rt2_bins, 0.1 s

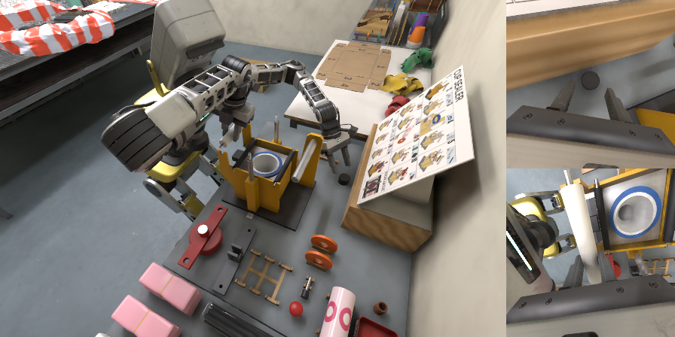R 224 -39 275, -19 -1 -98, 98 1 -19, 27. L 548 182 61, 51 -30 -81, -50 -87 1, 56. Base. Camera 565 -502 749, -34 58 -74, 89 46 -5

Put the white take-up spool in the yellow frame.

0 125 129 124 128 128 128 255 128 128 128 128 128 128 126 128 128 128
